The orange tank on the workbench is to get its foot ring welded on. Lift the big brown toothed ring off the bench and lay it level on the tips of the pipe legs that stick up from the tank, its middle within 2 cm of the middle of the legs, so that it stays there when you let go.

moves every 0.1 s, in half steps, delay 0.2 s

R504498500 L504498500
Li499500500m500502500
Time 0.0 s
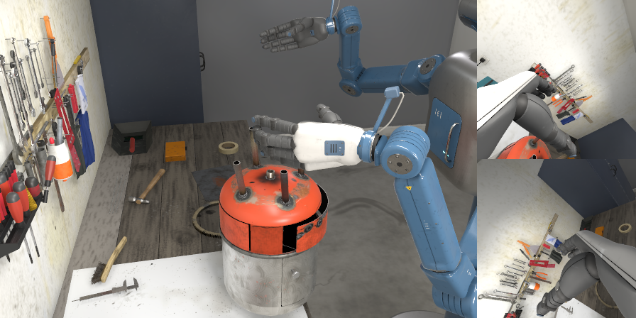C528 R530604681417512445449525582136t521485675i530648677m506649678r482650673l460647646e626674755 L525606499463506593593496537136t521515675i530352677m506351678r482350673l460353646e628703457

Li497500500m500527498r500515502l500503502
Li494500500m501562479r501559491l502531509
Li493500499m502575446r502583458l509576494
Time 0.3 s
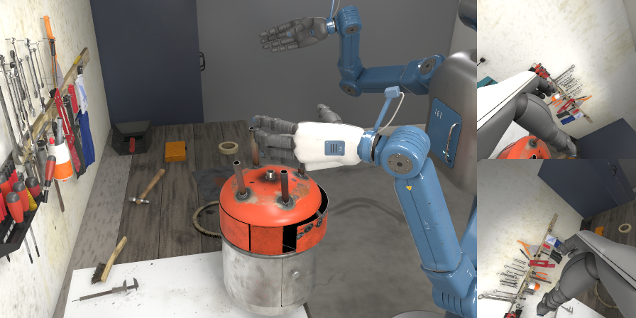C528 R530604681417512445449525582136t521485675i530648677m506649678r482650673l460647646e626674755 L525606499463506593593496537136t521515675i530352677m506351678r482350673l460353646e628703457

Lm502551441r503566425l510584453
L504498498m502520460r501527440l505548435
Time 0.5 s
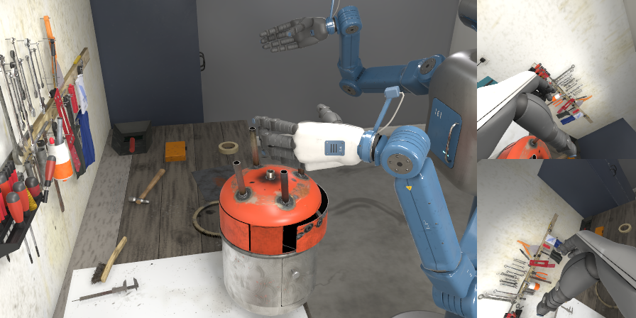C528 R530604681417512445449525582136t521485675i530648677m506649678r482650673l460647646e626674755 L525606499463506593593496537117t521516675i525352677m506403664r483397669l462377654e628703457

Lm501504486r501505474l502511452
Lm501501491r501500497l500499485
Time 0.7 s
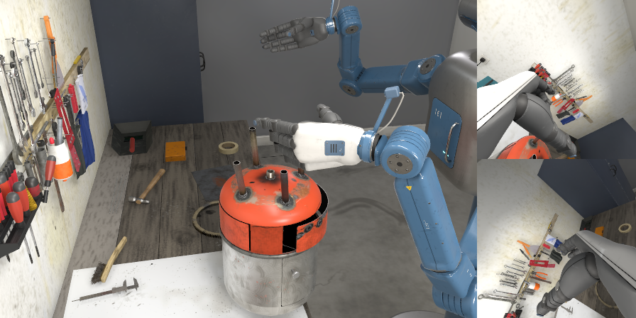C528 R530604681417512445449525582136t521485675i530648677m506649678r482650673l460647646e626674755 L525606499463506593593496537098t521516675i522356678m508436619r485443611l469444618e628703457

Lr501499496l501500497
Ri499500500m500497500 Lr500499495l501500497
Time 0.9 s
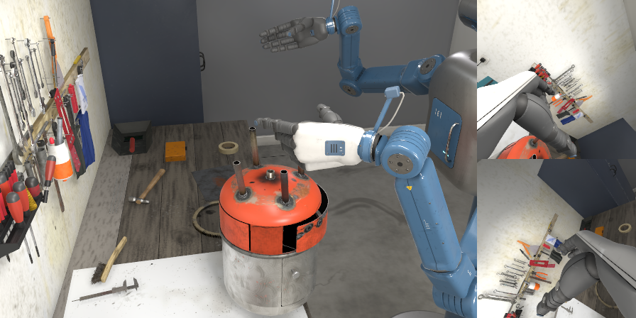C528 R530604681417512445449525582136t521485675i530648677m506649678r482650673l460647646e626674755 L525606499463506593593496537097t521516675i522357678m509438612r485443600l469445589e628703457

Ri497500500m500473498r500485502l500497502 Lr500500497l500499496
Ri494500500m501438479r501441491l502469509 Lr500501498l500500498
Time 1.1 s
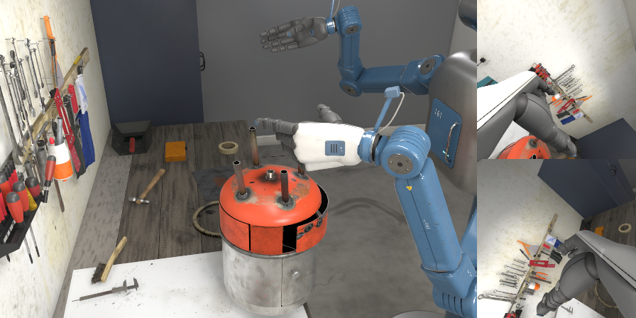C528 R530604681417512445449525582136t521485675i530648677m506649678r482650673l460647646e626674755 L525606499463506593593496537097t521516675i522357678m509438606r486442597l470445588e628703457

Ri493500499m502425446r502417458l509424494 Ll500500499
Rm503449441r503434425l510416453 Lr500500499
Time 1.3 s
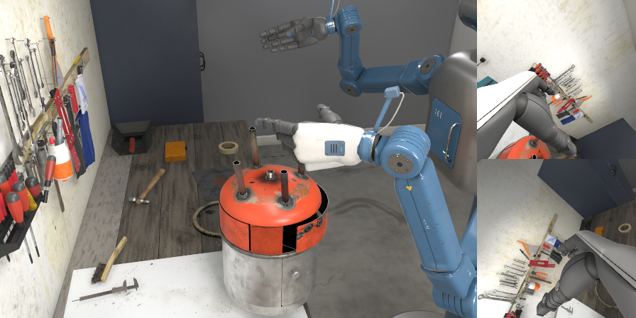C528 R530604681417512445449525582132t521485675i528648677m506628677r482637674l460643648e626674755 L525606499463506593593496537097t521516675i522357678m509438606r486443595l470445585e628703457

Rm502480460r501474440l505452435
Rr501495474l502489452
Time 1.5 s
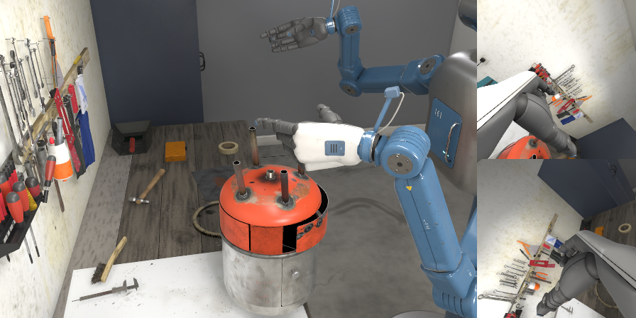C528 R530604681417512445449525582102t521484675i523645677m507571637r484570643l467583648e626674755 L525606499463506593593496537097t521516675i522357678m509438606r486443594l469445585e628703457

Rm500499491r501500497l500501485
Rm500500494r501500497l501500497
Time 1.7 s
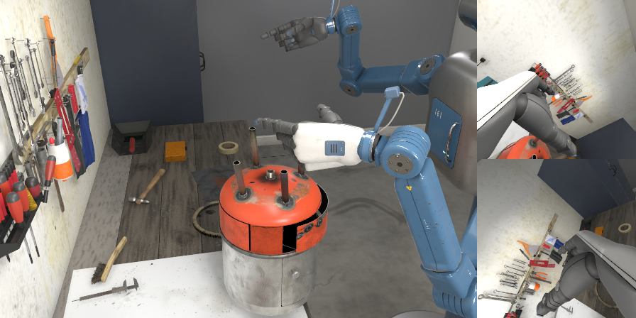C528 R530604681417512445449525582097t521484675i522643678m509562613r485558600l469554596e626674755 L525606499463506593593496537097t521516675i522357678m509438606r486443594l469445585e628703457

R504502498r501500497l501500497 L502502500
R504514498r500500497l500501496e496516498 L502514500e496516502
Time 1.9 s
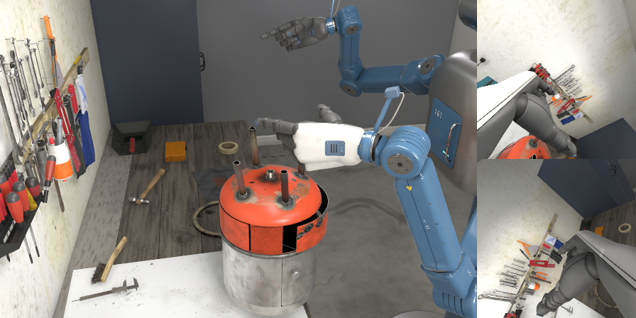C528 R530604681417512445449525582097t521484675i522643678m509562608r486557600l469555589e626674755 L525606499463506593593496537097t521516675i522357678m509438606r486443594l469445585e628703457

R504528498r500500497l500500498e496532498 L504530500e496532502
R502544500l500500499e498548498 L504546498e498546504
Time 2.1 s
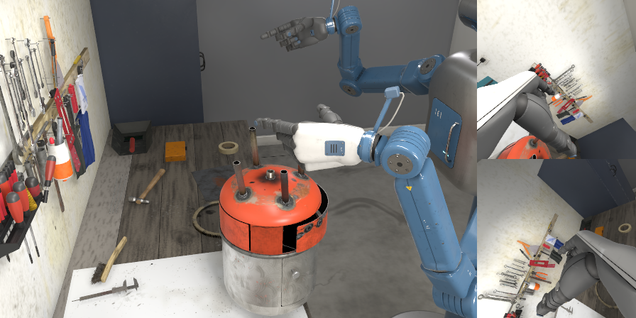C528 R530604681417512445449525582097t521484675i522643678m509562606r486557597l470555587e626675755 L525606499463506593593496537097t521516675i522357678m509438606r486443594l469445585e628704457

R502552500r500500498e502556496 L502552498e502552506
R502550500e502554496 L502550500e502550504
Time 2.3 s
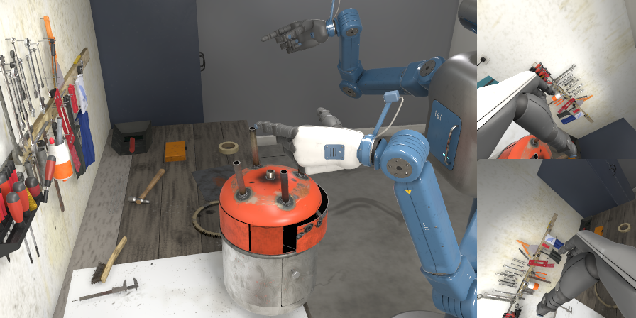C528 R530607681417512445449525582097t521484675i522643678m509562606r486557596l470555585e626677755 L525609499463506593593496537097t521516675i522357678m509438606r486443594l469445585e628706457

R504542500e498546498 L504542500e498544502
R504540500e496544498 L504538500e496542502
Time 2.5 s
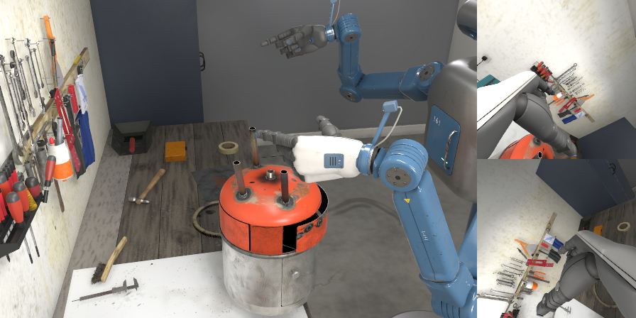C528 R530614681417512445449525582097t521484675i522643678m509562606r486557594l470555585e627685755 L525616499463506593593496537097t521516675i522357678m509438606r486443594l469445585e629714457

R506542498e496544498 L504540498e496542502
R504540498e496544498 L504540498e496542502
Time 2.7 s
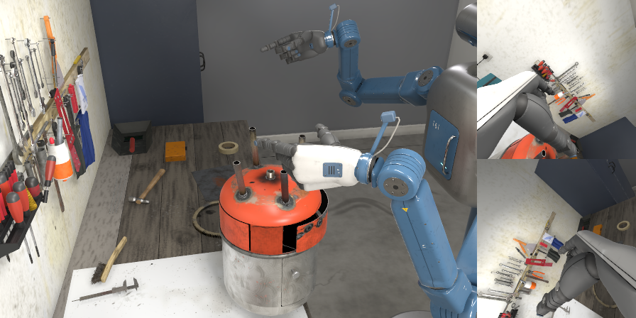C528 R530618681417512445449525582097t521484675i522643678m509562606r486557594l470555585e627690755 L525621499463506593593496537097t521516675i522357678m509438606r486443594l469445585e629718457

R504540500e496542498 L504540498e496542502
R502540500e496544498 L504540500e496542502
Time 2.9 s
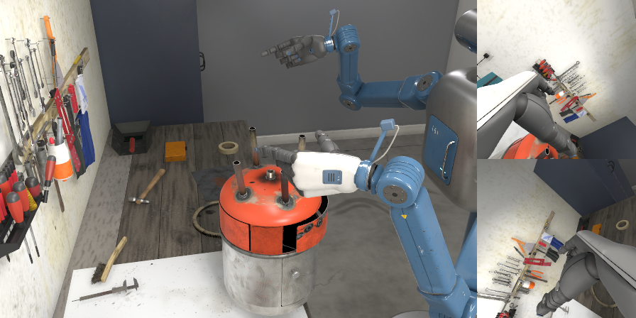C528 R530623681417512445449525582097t521484675i522643678m509562606r486557594l470555585e627694755 L525625499463506593593496537097t521516675i522357678m509438606r486443594l469445585e629722457

R502534500e494538500 L502534500e494538500
R504520500e492524500 L502520500e490526498
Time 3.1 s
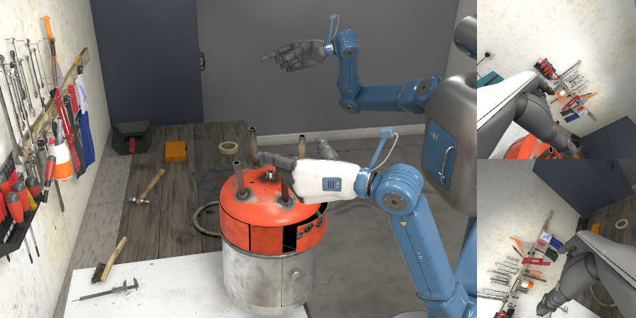C528 R530627681417512445449525582097t521484675i522643678m509562606r486557594l470555585e627699755 L525629498463506593593496537097t521516675i522357678m509438606r486443594l469445585e629727457

R504506500
hold
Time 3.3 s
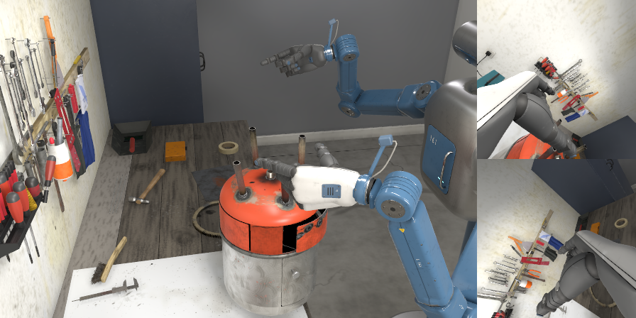C528 R530631681417512445449525582097t521484675i522643678m509562606r486557594l470555585e626701755 L525633499463506593593496537097t521516675i522357678m509438606r486443594l469445585e628730457

hold
hold
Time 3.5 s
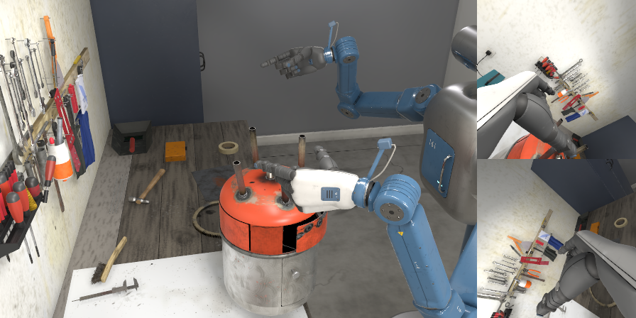C528 R530632681417512445449525582097t521484675i522643678m509562606r486557594l470555585e626702755 L525633499463506593593496537097t521516675i522357678m509438606r486443594l469445585e627730457

hold
R494508496t500503501i500499500 L510488500496500504500t500497501i500501500
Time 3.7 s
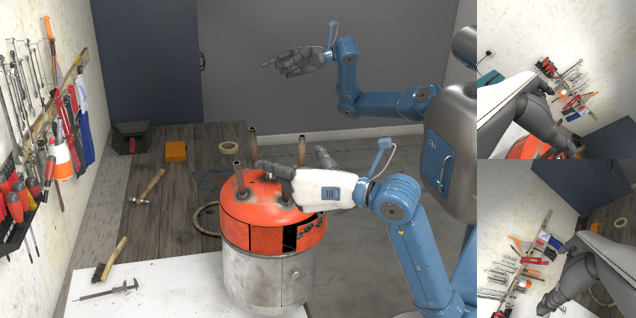C528 R530631681417512445449525582097t521484675i522643678m509562606r486557594l470555585e626701755 L525633499463506593593496537097t521516675i522357678m509438606r486443594l469445585e628730457

R486516494502500498500t500506501i500495500 L518476504492500506500t500494501i500505500
R478526493502498494500t500509501i500494499 L526468517484500512500t500491501i500507499
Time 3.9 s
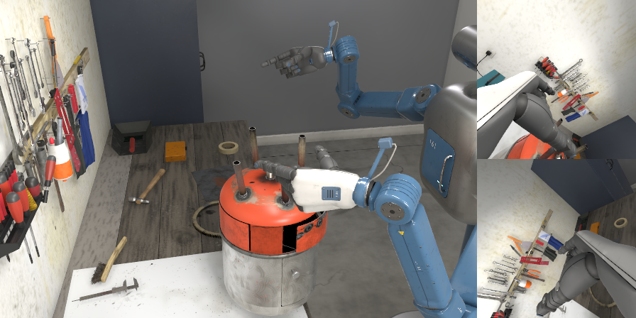C528 R530631681417512445449525582096t521484675i522643678m509562606r486557594l470555585e626702755 L525633499463506593593496537097t521516675i522357678m509438606r486443594l469445585e628730456

R474532493502498492500t500510500i500495498 L529470535480500519500t500490500i500505498
R468540493504498492500t500510500i500495498 L534472559477502523500t500490500i500504498
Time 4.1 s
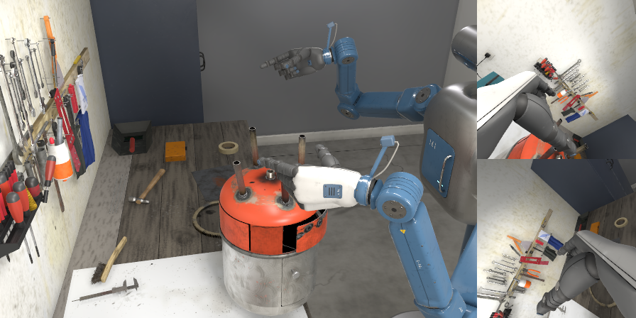C528 R528634680417513445449525582087t522489676i522635680m509562606r486557594l470555585e625702754 L527631499463508593593500537088t522511676i522365680m509438606r486443594l469445585e627728455

R464544493506498490500t500510500i500494499 L534476575475504525500t500490500i500505499
R462546493506498490500t500510500i500492500e492506494 L536480585473506527500t500490500i500508500
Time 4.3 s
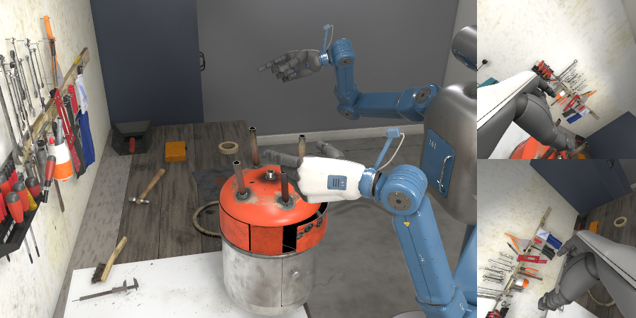C528 R524637679418516444449526582079t522496676i522632678m509562606r486557594l470555585e625703754 L530628503462513592593510537079t522504676i522368678m509438606r486443594l469445585e627727455

R464548493504498490500t500510500i500491500e494506494 L538486589475508527500t500490500i500510500
R466548495506498490500t500511500i500490500 L540490593477510525500t500490500i500510500
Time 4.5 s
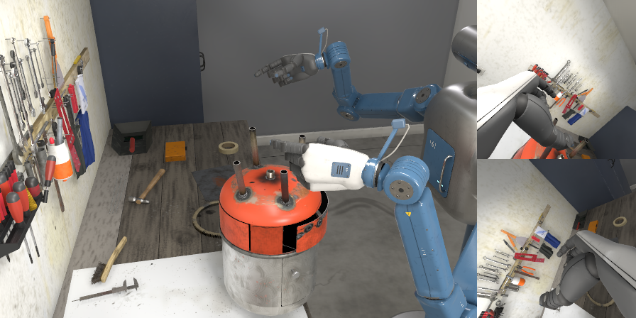C528 R520642678420520444449526582070t522503677i522628678m509562606r486557594l470555585e624704753 L533626512462519591592521534071t522497677i522372678m509438606r486443594l469445585e625726456

R468548495508498490500t500511500i500490500 L540492593477512525500t500489500i500510500
R466548495508498490500t500510498i499490494 L538498595477514525500t500490498i500510494
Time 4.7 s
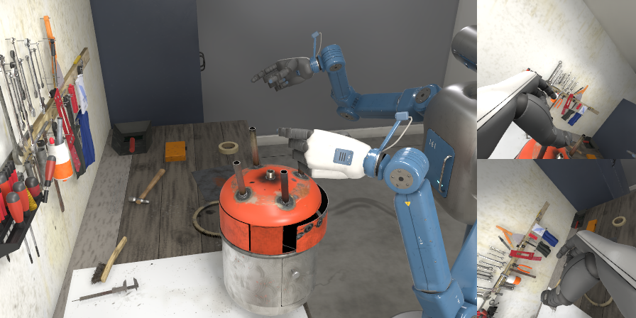C528 R516648678421524444450527582061t522509677i522622678m509562606r486557594l470555585e624705753 L537625521463523590590533529061t522491677i522378678m509438606r486443594l469445585e624726457

R466550495508498490500t500509493i500490488 L538502593479516525500t500490493i500511487e479508529
R466548497508498490500t500510485i501491483 L538508591479516523500t500490486i501509483e479510531
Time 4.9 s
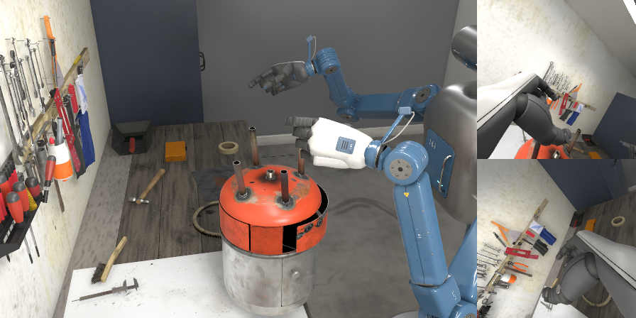C528 R513653677422528444450526582050t522517676i522615678m509562606r486557594l470555585e623705752 L541625531464528589588542522051t522484676i522385678m509438606r486443594l469445585e622726458

R468550499508496490500i502491485 L538510591479516523500t500493487i501508486
R470550499508496492500i501496492 L538514591479516525500i501504492
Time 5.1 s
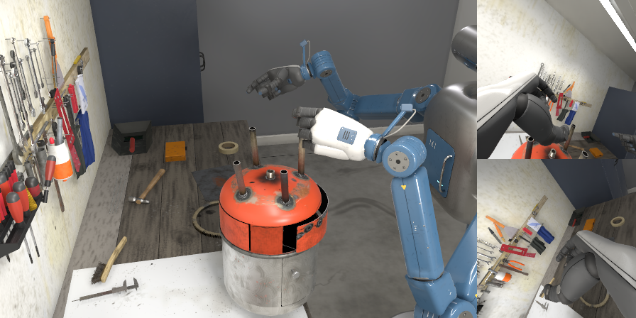C528 R509659677424533444450526583039t522524671i522606668m509562606r486557594l470555585e623706751 L544626540466532588585551514039t522476672i522394667m509438606r486443594l469445585e620727461

R472550499510496492500t501503492i501497497 L536516589481518524500t501496491i501504497
R470550499510498492500t501505493 L536522587481518524500t501495493
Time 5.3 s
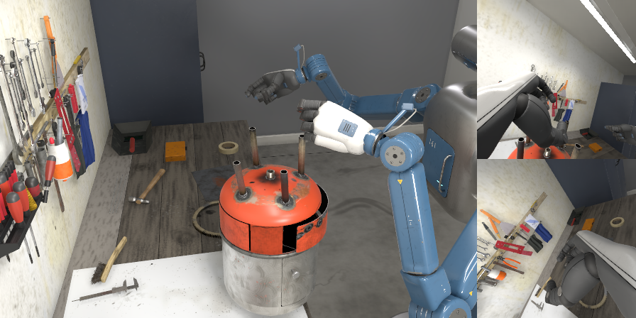C528 R505664677426537443449525582031t522529662i523600657m509562606r486557594l470555585e623707751 L548628550468537587581559505031t522471662i523399658m509438606r486443594l469445585e618727463

R470548499510498492500t501504495 L536524585481518524500
R470550499512496492500t501503499i500499500e490504492 L536530583481516526500t501497499
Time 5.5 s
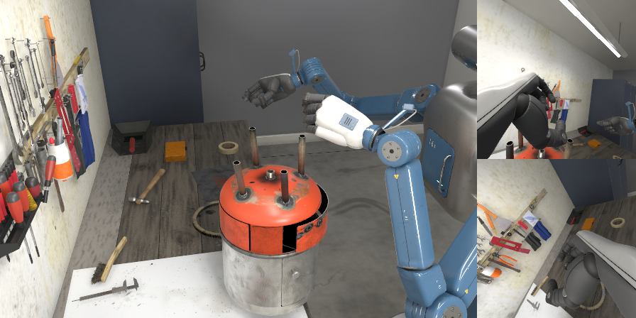C528 R502670677428541444449524583028t523531657i524599656m509562606r486557594l470555585e622708750 L552630559470541586575566496028t523469657i524401656m509438606r486443594l469445585e616727466

R470550501512496492500t500502502i500496499m500500498r500500499l501501499e490502494 L534532581481516526500t500499502i500503499m500500498r500500499l501500499
R472550503512496492500t500499500i500499500m500500499r499500500l501500500 L534538579481518526500t500502500i499500500m500500499l501500500
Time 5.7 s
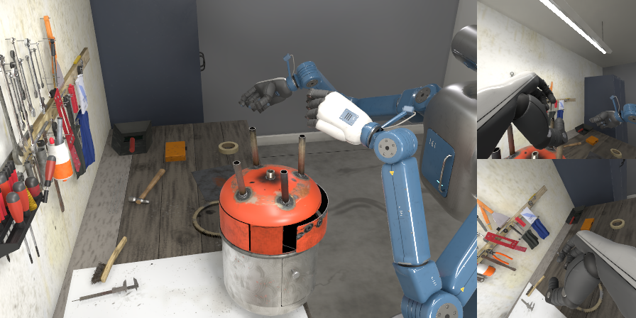C528 R499674677430544444449523583026t523533655i524599656m509562606r486557594l470555585e622709750 L554632566471544585571570489025t523467655i524402656m509438606r486443594l469445585e616728467

R474550503512496494500t500501499r499500500 L534540577481518526500t501499499i500500501
R474548501512496494500i500502501m500500501r500500501 L534546575481516526500t501499499i500498501e497520530
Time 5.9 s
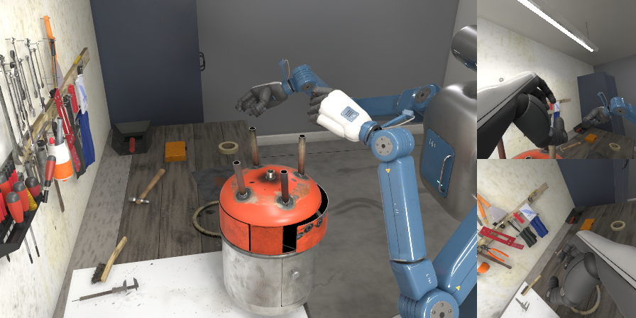C528 R495682677433550445448521583023t523534656i524597656m509562605r486557594l470556584e621709749 L558637577471548583561576477024t523466656i524403656m509438605r486443594l470445584e614729471

R472550501512496494500 L532550575481514526500i500499500
R472550503512496492500 L532556573483514526500
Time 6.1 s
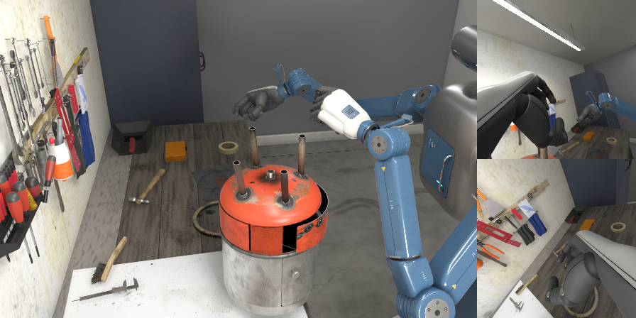C528 R492687678435553446447519583024t523534655i524597656m509562605r485557594l470555585e620709748 L561641585471551581551580468024t524466655i524402657m509438605r486443594l470445585e613730473

R474552505514496494500r500500499 L528562569483514528500
R476550505514494494500 L526568567483512528500
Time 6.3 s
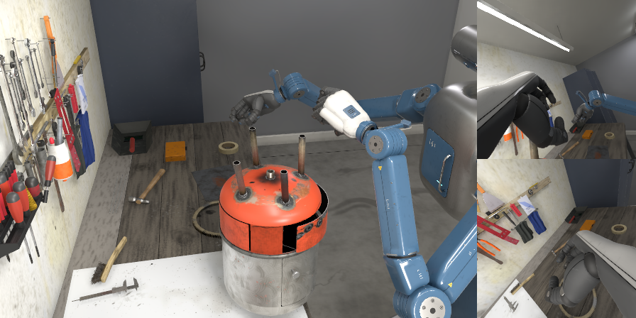C528 R489693678437557447446517582023t523535654i524598657m509562605r486557594l470555585e619710747 L564647592469554579542582460024t524465655i524402657m509438605r486443594l470445585e613732476

R476552505514494494500 L526574565485510528500
R476550505512494494500 L524580563485508528500
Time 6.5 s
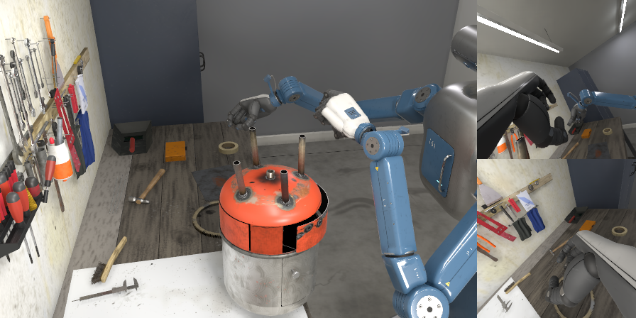C528 R486699679440561449445514582023t523535654i524598657m509562605r486557594l470555585e619711747 L567654600467556576531583453024t524465655i524402656m509438605r486443594l470445585e614735478

R476550505512496494500e486506488 L520586560485506528500
R476552507514496494500 L513594556485504526500
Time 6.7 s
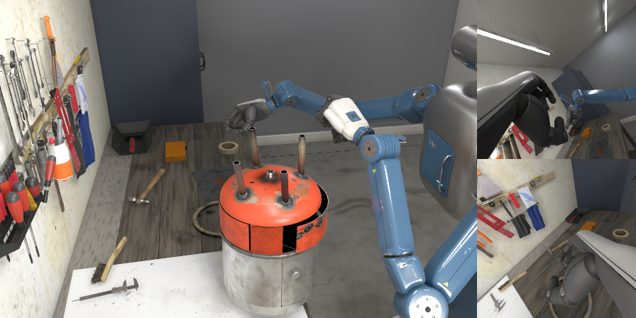C528 R484705680443565450443512581023t523535654i524598657m509562605r486557594l470555585e618712746 L569661606464556574521583448024t524465655i524402656m509438605r486443594l470445585e616738479

R476552507514494494500 L509600552487502524500e538546517
R476552507514494494500 L503604548487498520500e544548519
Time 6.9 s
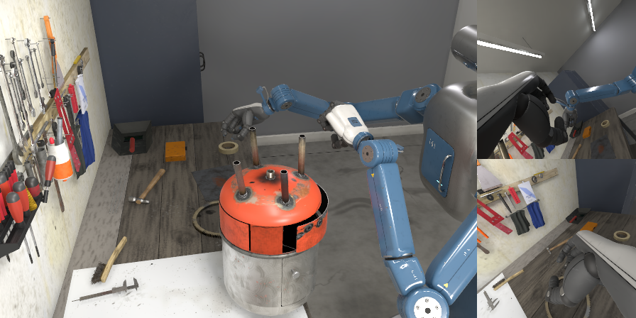C528 R481710681446569452442510581023t523535654i524598657m509562605r486557594l470555585e617712745 L570670613459557572512581443024t524465655i524402656m509438605r486443594l470445585e619742481

R478550509514494494500 L499606544486496518500e546548519
R478550509512494496500 L493608540486492516500
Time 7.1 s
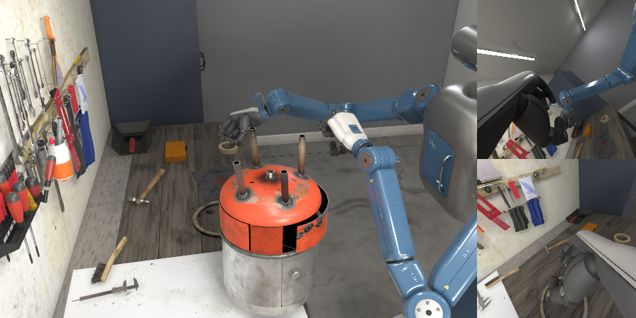C528 R478716682449572454440508579023t523535654i524598657m509562605r486557594l470555585e616712744 L571681618455556569505579439024t524465655i524402656m509438605r486443594l470445585e623748483

R478552509512494496500 L487608536486488514500
R480554509512494494500 L481606532486486510500
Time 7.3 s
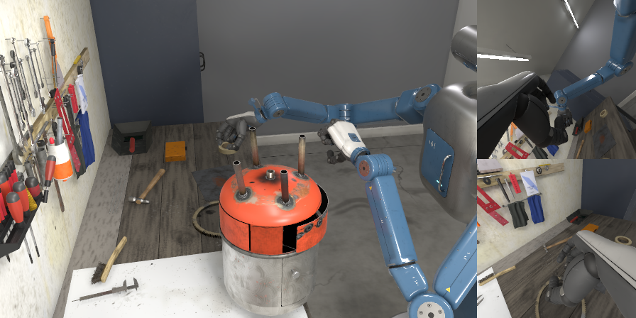C528 R476722683452576456438505578023t523535654i524598657m509562605r486557594l470555585e615713743 L570692622450556566501576435024t524465655i524402656m509438605r486443594l470445585e628752485

R480554511512494494500 L475606529486484508500
R480554511512494496500 L469606525486482506500
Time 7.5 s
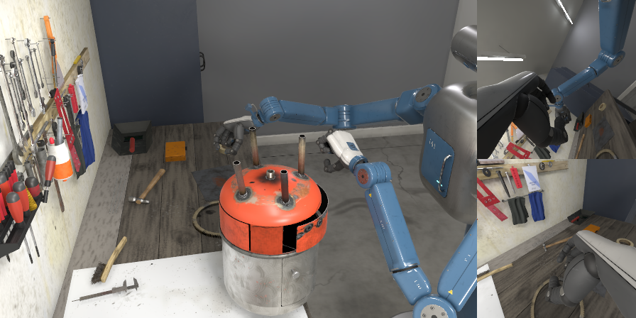C528 R473728684454578458436504577023t523535654i524598657m509562605r486557594l470555585e614714742 L568703626444557560500573432024t524465655i524402656m509438605r486443594l470445585e634758489

R480554509512494496500 L465604525486478502500e552550561
R480554511512494496500 L459598523484476500500e548546573
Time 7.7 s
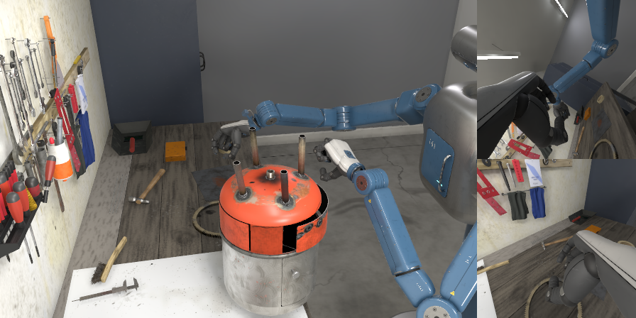C528 R471734685457581460434502575023t523535654i524598657m509562605r486557594l470555585e613715741 L565714629439558554502570428024t524465655i524402656m509438605r486443594l470445585e639762493

R480552513512494496500 L455596523484476498500e542540579
R480554513510494496500 L447592521484476496500
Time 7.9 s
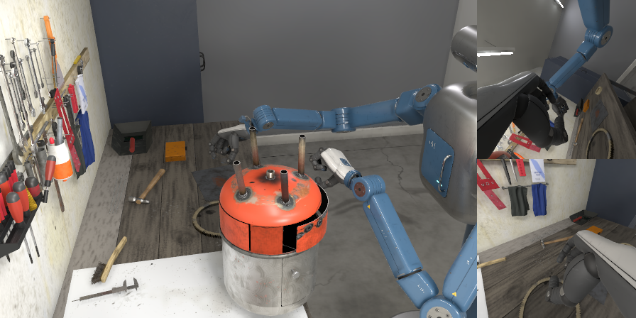C528 R469740686460584462432501574023t523535654i524598657m509562605r486557594l470555585e612716739 L560725631435560547507566426024t524465655i524402656m509438605r486443594l470445585e644767499

R480554513510494496500 L443590521484474494500
R480554513508494496500e484506482 L439586522482472492500
